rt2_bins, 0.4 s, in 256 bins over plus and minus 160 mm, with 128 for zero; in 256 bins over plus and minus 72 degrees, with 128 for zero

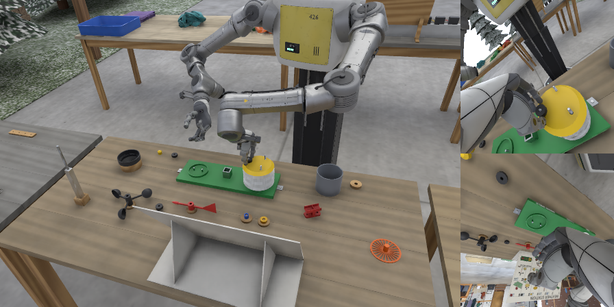R 621 -223 185, 97 26 3, -7 40 -91, 36, tips 14 25 134, 26 77 136, 6 76 135, -11 43 71. L 579 5 120, -1 0 -100, 96 28 -1, 24, tips 15 -29 133, 26 -75 135, 5 -62 131, -11 -45 64. Base. Camera 1369 545 847, -64 -50 -59, -57 82 -7

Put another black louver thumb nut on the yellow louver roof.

0 125 113 156 149 150 128 168 128 128 128 128 128 128 128 128 128 128 128 128 128 129 149 128 128 131 172 128 128 128 128 129 128 129 126 129 128 129 131 128 128 128
